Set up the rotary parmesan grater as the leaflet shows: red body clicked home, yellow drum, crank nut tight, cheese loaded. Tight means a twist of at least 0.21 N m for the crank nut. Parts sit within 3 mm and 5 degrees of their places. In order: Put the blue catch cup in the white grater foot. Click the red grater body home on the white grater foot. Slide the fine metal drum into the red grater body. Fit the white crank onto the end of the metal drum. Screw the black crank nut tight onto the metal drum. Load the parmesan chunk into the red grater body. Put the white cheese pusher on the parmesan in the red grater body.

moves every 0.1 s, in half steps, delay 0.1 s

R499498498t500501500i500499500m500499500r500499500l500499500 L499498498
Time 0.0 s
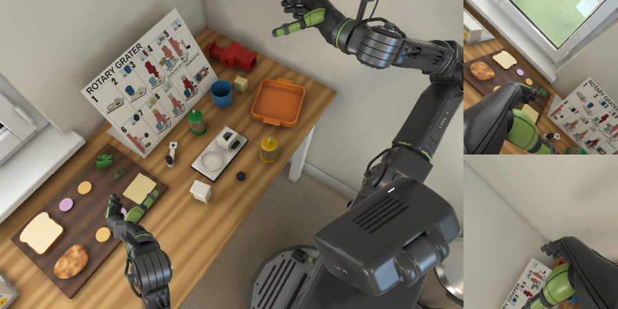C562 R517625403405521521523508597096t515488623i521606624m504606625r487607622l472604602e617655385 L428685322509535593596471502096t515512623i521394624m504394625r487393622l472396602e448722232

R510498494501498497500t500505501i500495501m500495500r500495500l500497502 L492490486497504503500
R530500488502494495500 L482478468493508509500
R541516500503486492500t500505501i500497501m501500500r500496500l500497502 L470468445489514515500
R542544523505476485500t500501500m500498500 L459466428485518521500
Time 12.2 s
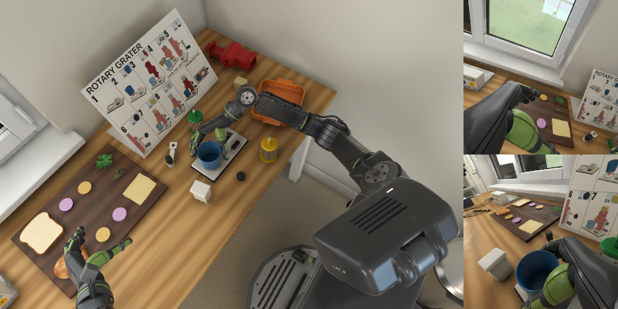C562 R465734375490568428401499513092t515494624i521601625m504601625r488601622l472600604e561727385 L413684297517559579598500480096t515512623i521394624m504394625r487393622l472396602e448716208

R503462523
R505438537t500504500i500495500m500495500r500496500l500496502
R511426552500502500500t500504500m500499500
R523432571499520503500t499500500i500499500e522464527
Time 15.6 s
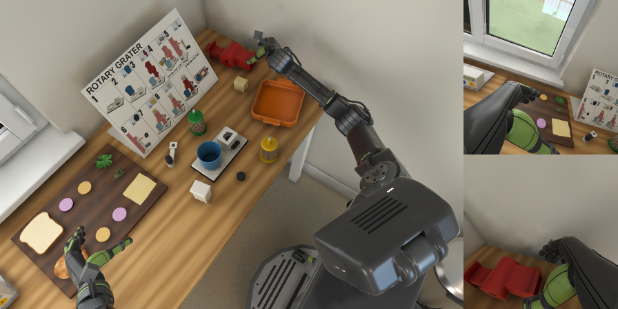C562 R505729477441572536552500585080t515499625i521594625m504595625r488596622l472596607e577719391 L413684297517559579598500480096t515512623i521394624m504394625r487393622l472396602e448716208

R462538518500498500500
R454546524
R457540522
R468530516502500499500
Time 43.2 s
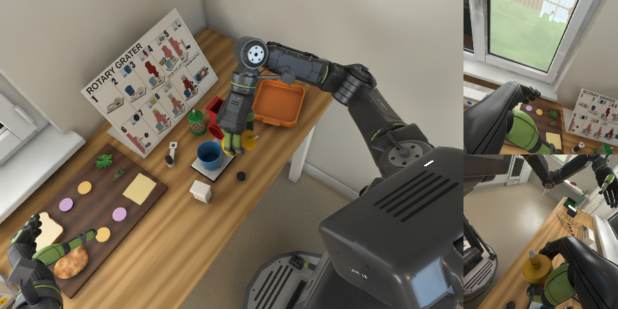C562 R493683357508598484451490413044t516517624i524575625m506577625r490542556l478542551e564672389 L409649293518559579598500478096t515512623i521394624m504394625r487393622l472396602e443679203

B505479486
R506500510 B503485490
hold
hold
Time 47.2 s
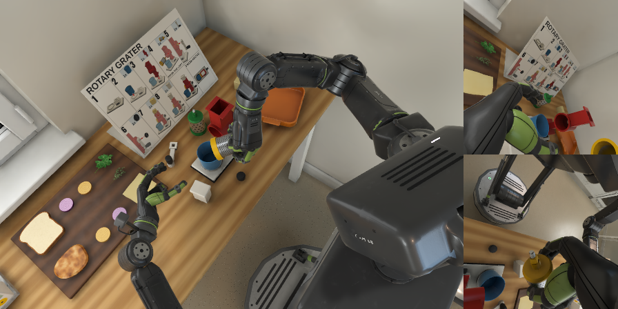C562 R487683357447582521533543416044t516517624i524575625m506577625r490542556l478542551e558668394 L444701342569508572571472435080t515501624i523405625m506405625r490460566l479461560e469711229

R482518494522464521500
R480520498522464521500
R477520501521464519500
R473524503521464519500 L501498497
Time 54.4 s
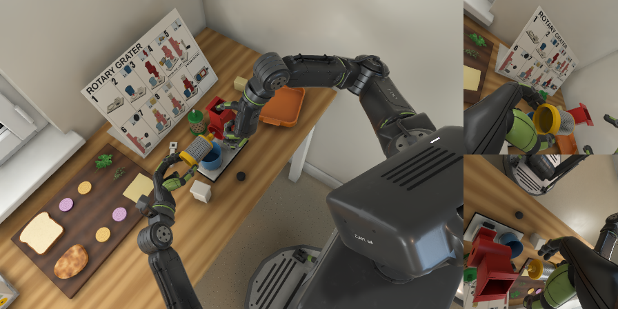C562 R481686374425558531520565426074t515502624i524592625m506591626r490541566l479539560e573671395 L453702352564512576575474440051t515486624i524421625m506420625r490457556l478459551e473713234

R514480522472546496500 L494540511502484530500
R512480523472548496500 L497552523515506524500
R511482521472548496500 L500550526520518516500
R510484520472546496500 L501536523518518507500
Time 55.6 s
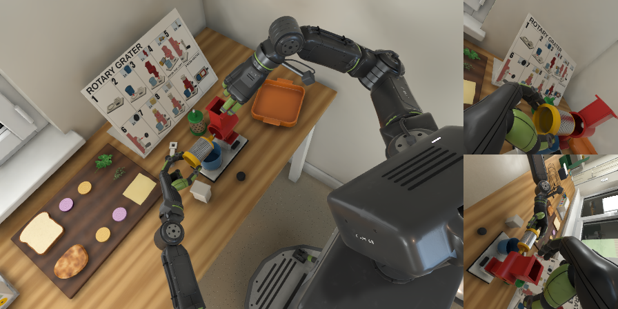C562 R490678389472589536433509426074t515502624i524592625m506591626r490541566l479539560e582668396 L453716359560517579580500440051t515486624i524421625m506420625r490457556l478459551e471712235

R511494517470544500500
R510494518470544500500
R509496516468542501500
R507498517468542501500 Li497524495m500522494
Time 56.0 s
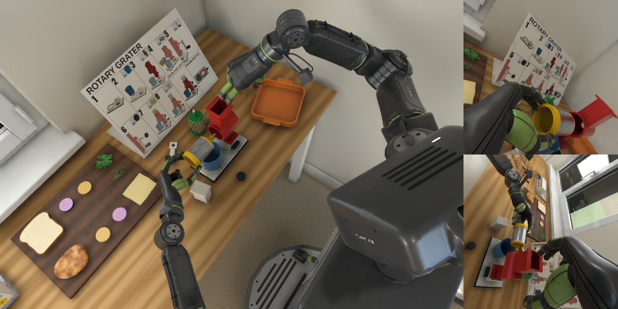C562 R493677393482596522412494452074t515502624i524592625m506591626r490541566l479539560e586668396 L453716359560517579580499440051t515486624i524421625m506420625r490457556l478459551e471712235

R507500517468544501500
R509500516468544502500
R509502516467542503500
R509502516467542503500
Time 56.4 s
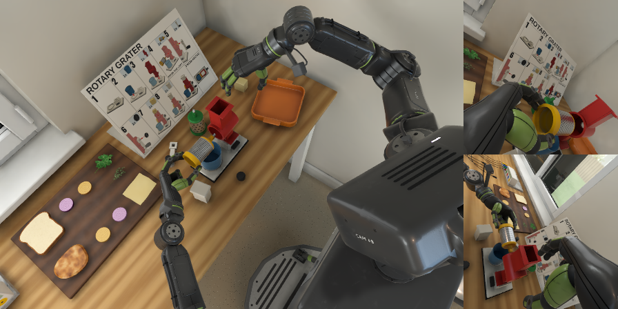C562 R494678397485599502402485486074t515502624i524592625m506591626r490541566l479539560e591668395 L453716359560517579580499440051t515486624i524421625m506420625r490457556l478459551e471712235

R508504514467540503500
R506506515466542506500
R506508515466542506500
R508508514464542507500
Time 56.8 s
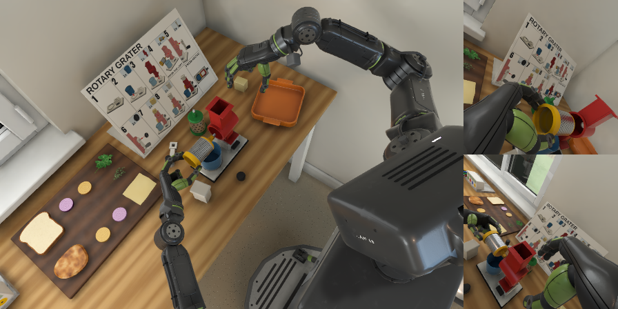C562 R496679400479596482404483521074t515502624i524592625m506591626r490541566l479539560e598668393 L453716359560517579580499440051t515486624i524421625m506420625r490457556l478459551e471712235

R508510514464540508500
R507514512464540508500
R506514510464540508500
R507516512463540509500
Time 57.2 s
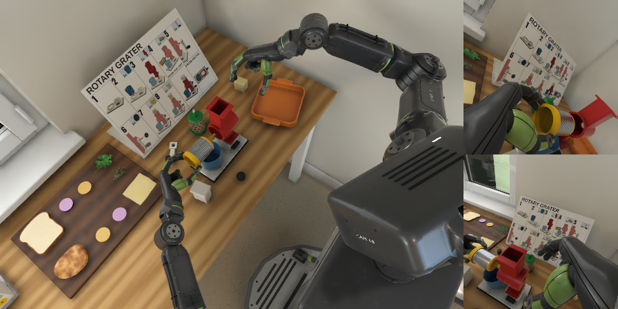C562 R497682403465587465416488553074t515502624i524592625m506591626r490541566l479539560e605667391 L453716359560517579580499440051t515486624i524421625m506420625r490457556l478459551e471712235

R506516510467536509500
R505514507473528509500
R503506503483518505500
R502500499
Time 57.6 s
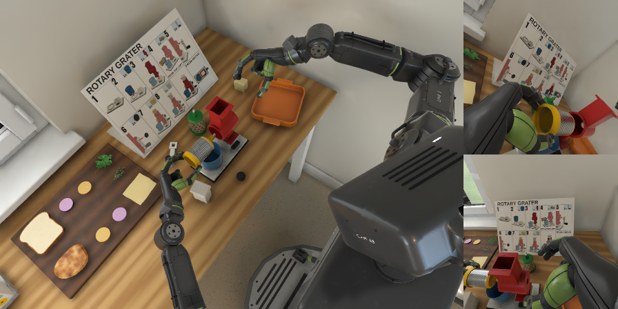C562 R497685405449574456434498575074t515502624i524592625m506591626r490541566l479539560e611666388 L453716359560517579580499440051t515486624i524421625m506420625r490457556l478459551e471712235

hold
R500498496500500500500
hold
hold
hold
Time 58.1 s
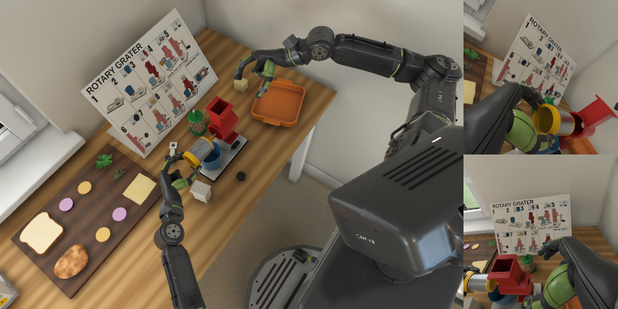C562 R497685406446572456437501578074t515502624i524592625m506591626r490541566l479539560e612666388 L453716359560517579580499440051t515486624i524421625m506420625r490457556l478459551e471712235

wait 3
L510496509
L519494520501498502500
L524494527
L525496529503498501500
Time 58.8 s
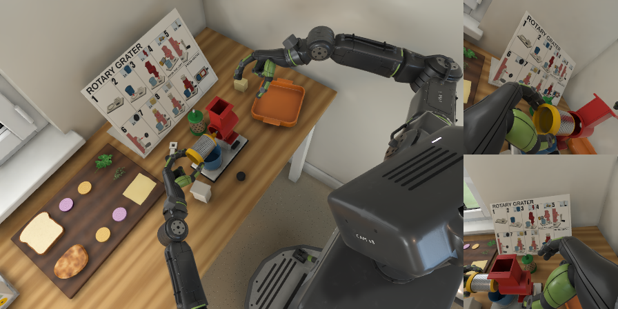C562 R497685406446572456437501577074t515502624i524592625m506591626r490541566l479539560e612666388 L455716362559517579580500440051t515486624i524421625m506420625r490457556l478459551e472712237

L522498527
R500498496 L519498525
L510496513
hold
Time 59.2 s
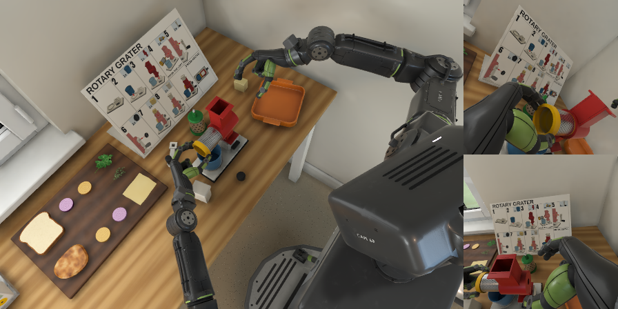C562 R497685406446572456437501577074t515502624i524592625m506591626r490541566l479539560e612666388 L460715368558516579580501441051t515486624i524421625m506420625r490457556l478459551e474713242

L501498497
hold
L502498499
L509498511
L519498525
L527496532
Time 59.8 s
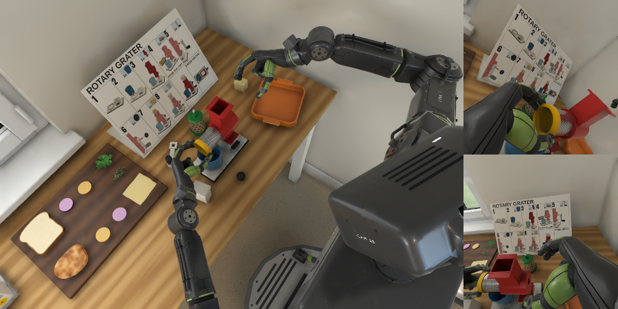C562 R497685405446572456437501577074t515502624i524592625m506591626r490541566l479539560e612666388 L461716369558516580581501441051t515486624i524421625m506420625r490457556l478459551e475713244

L528498536t505457486i497524495
L525498533
L520498526
L514498518500498500500
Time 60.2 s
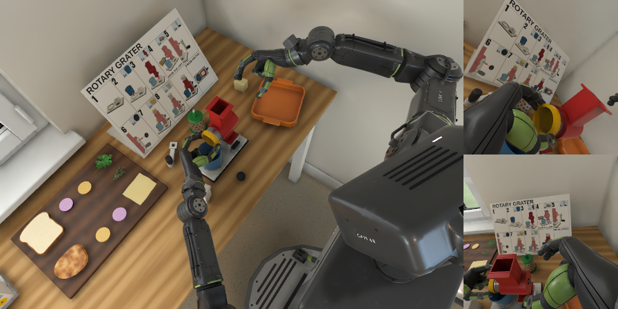C562 R498686406446572456437501578074t515502624i524592625m506591626r490541566l479539560e612666388 L467715377558516579580501441051t516487625i523421625m506421625r490457556l478459551e479713251

L508498510
hold
L502498499
hold
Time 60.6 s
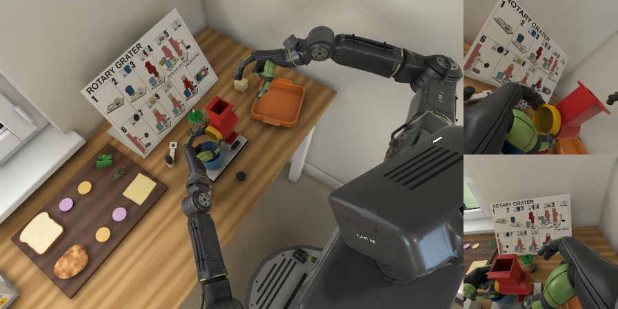C562 R497685405446572456437501577074t515502624i524592625m506591626r490541566l479539560e612666388 L469715380558516580581501441051t516487625i523421625m506421625r490457556l478459551e481713254

hold
Lt501476496i499512499m500510498
Lt500501500i500501500m500501500
Lt500502500i500498500m500498500
Lt500503500i500496500m500496500
Lt500509499i500489500m500490500r500501502l500501502
Lt500516499i500484500m500484500r500500504l500501504
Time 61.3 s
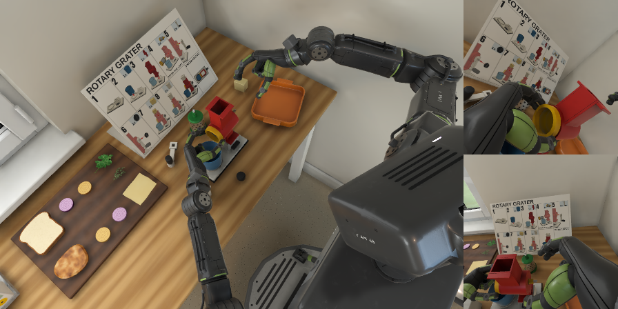C562 R497686406446572456437501578074t515502624i524592625m506591626r490541566l479539560e612666388 L469715380558516580581501441057t516491625i523419626m506419625r490457556l478459551e481714254

Lt499511500i500490500m500489500r500501504l500501503
Lt499504500m500495500r500503505l501501505
Lt499498501r500503504l501501504
Lt500498500r500501504l501501504
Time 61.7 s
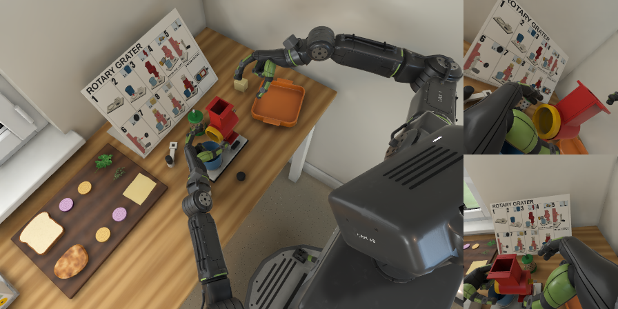C562 R497686405446572456437501578074t515502624i524592625m506591626r490541566l479539560e612666388 L469715380558516580581501441084t515504624i523405626m506405625r490459561l478460555e481714254

Lt500498500r500500502l500500502
Lr500500502
Lr500500502
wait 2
L490492482t500488500i500510500m500512500
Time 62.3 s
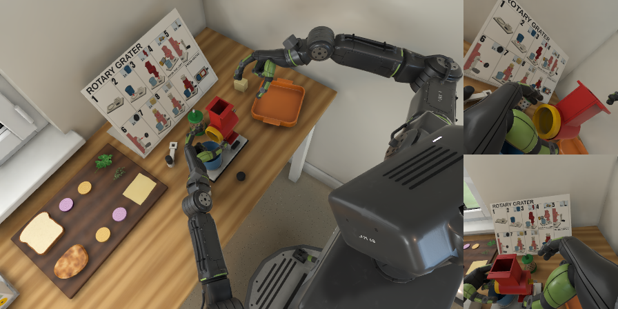C562 R497686405446572456437501577074t515502624i524592625m506591626r490541566l479539560e612666388 L469715380558516580581501441080t515501624i523406626m506405626r490460566l478461559e481714254

L476486464
L460478445t500489500i500510500m500512500
L446474434t500497500i500509500
L428482431498500501500t500497500i500504500m500505500
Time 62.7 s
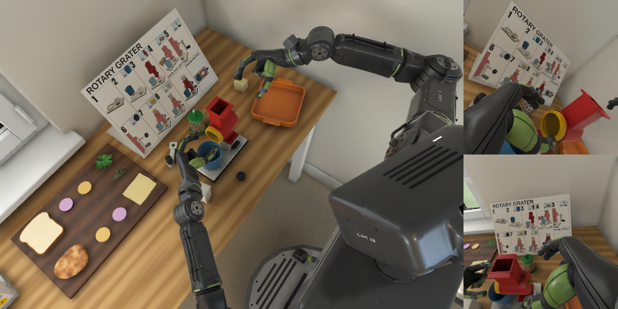C562 R497686405446572456437501577074t515502624i524592625m506591626r490541566l479539560e612666388 L462712372558517580581501442057t515489624i523417626m506418626r490460566l478461559e478714248

L412492439494500502500t500497500i500504500m500504500e439470454
L410500455479496511500t500496500e437462470
L411506470464490522500t500499500e448464489
L424510484456486525500t500492499i500505499m500504499r500500499l501500499
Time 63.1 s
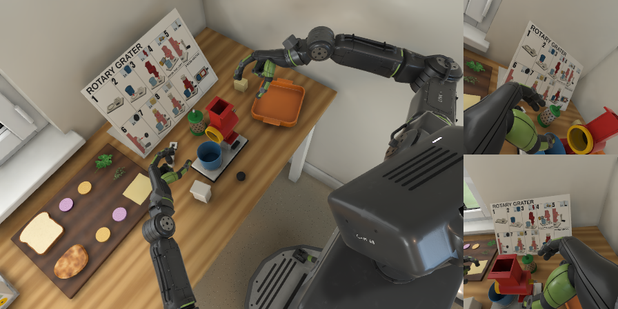C562 R497685405446572456437501577074t515502624i524592625m506591626r490541566l479539560e612666388 L443712361554529579582499443049t515486624i523422626m506422626r490460566l478461559e466708238

L433514491454486526500t500499500i500501500m500500499r500499500l501500500
L444522500455486527500t500499500m500499500r500499500
L451532508457486527500i500498500r500500501
L464536513464488522500t500501500
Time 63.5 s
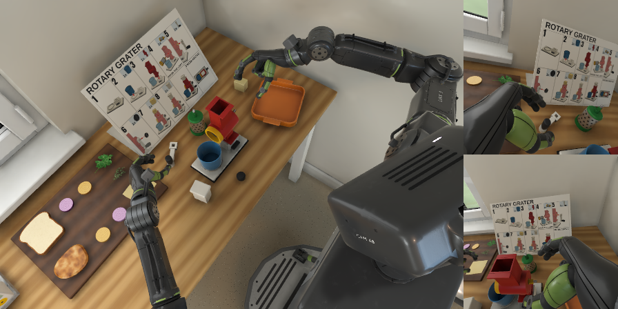C562 R497686405446572456437501578074t515502624i524592625m506591626r490541566l479539560e612666388 L429718360538563568588499452045t515483624i523423626m506423625r490459566l479461559e459702243

L476538515472490516500
L489524509484494509500
L496506502
hold
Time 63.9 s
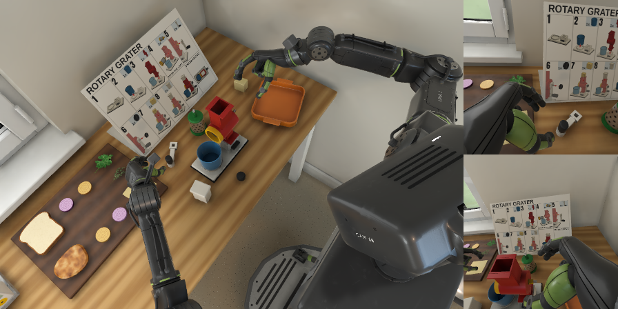C562 R497686406446572456437501577074t515502624i524592625m506591626r490541566l479539560e612666388 L424726362527577557591500458046t515484624i523423625m506422625r490460567l479461559e459699251

hold
hold
L509516511
L517534525
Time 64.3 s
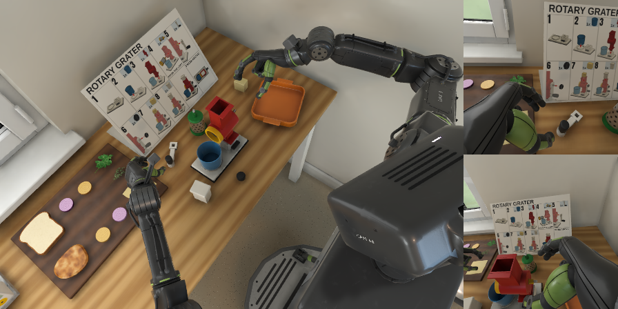C562 R497685405446572456437501577074t515502624i524592625m506591626r490541566l479539560e612666388 L424726362527577558591500458046t515484624i523423625m506422625r490460567l479461559e459699252

L520544533
L518546533501498502500
L518544532
L515536526
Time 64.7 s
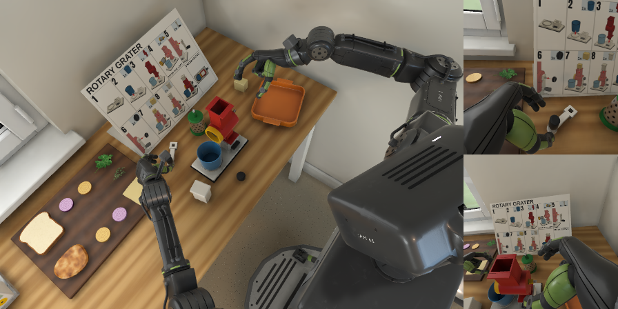C562 R497686406446572456437501578074t515502624i524592625m506591626r490541566l479539560e612666388 L428736370527577558591500458046t515484624i523423625m506422625r490460567l479461559e463701258

L510524518
L505514511
L502506506
hold
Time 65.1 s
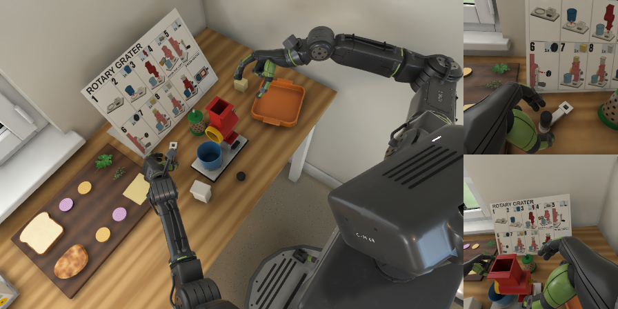C562 R497686405446572456437501577074t515502624i524592625m506591626r490541566l479539560e612666388 L430742374526577558591500458046t515484624i523423625m506422625r490460567l479461559e466701263

hold
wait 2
Lt500495500i500505500m500505500
hold
Lt500495500i500505500m500505500
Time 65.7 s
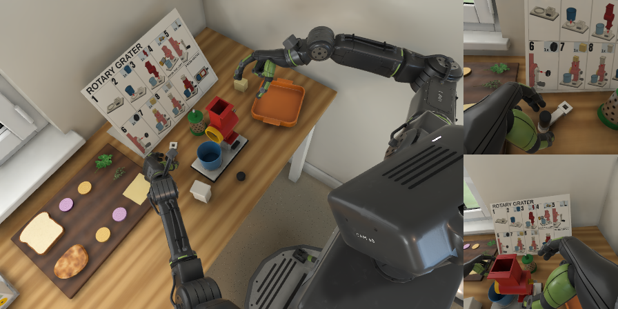C562 R497686405446572456437501577074t515502624i524592625m506591626r490541566l479539560e612666388 L430742374526577558591500458042t515482624i523425625m506425625r490460567l479461559e467701264

Lt500496500i500505500m500505500
Lt500496500i500505500m500505500
Lt500496500i500505500m500505500
Lt500496500i500505500m500505500
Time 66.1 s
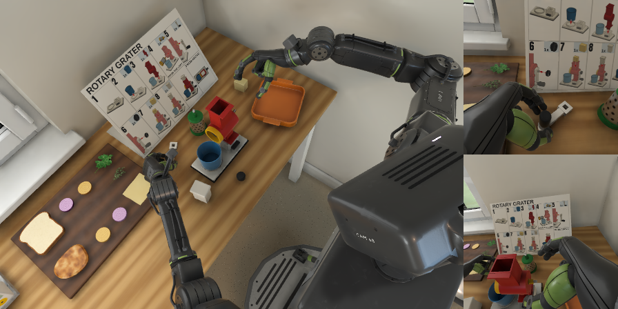C562 R497686405446572456437501577074t515502624i524592625m506591626r490541566l479539560e612666388 L430742374526577558591500458030t515477624i523432625m506431625r490460567l479461559e467701264

Lt500496500i500505500m500505500
Lt500496500i500505500m500505500
Lt500495500i500505500m500505500
Lt500495500i500505500m500505500
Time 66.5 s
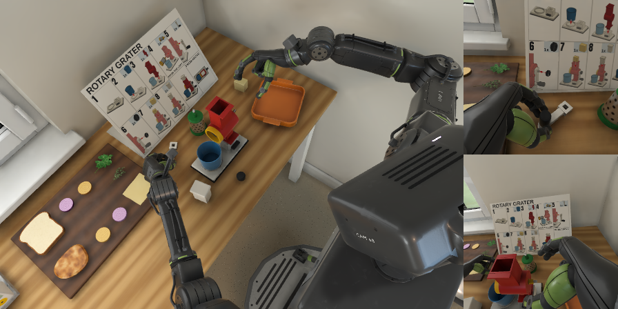C562 R497686405446572456437501577074t515502624i524592625m506591626r490541566l479539560e612666388 L430742374526577558591500458020t515472624i523437626m506438626r490460567l479461559e467701264

Lt499500500i500501500m500505500
Lt500493498i499504498m500503498r500500499
Lt502479493i498510496m500508495r500500497l500500498
Lt504467486i498515494m500513492
